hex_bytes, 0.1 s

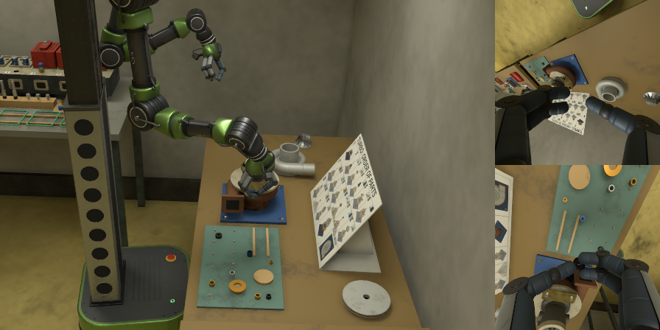R 69 991 1407, -6 100 -2, -93 -6 -37, 3, tips 0 -11 129, 12 10 131, -12 9 131. L -82 861 1973, 20 81 -55, 50 40 77, 21, tips 0 19 129, 12 -18 131, -12 -19 130. Base. Camera 1184, 2 53 85, 100 -4 0

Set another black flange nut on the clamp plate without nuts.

7FD7FD7FF800800800FFF8008008008008008008008008008018057FF800800800D60800800800800800800800800800804832812
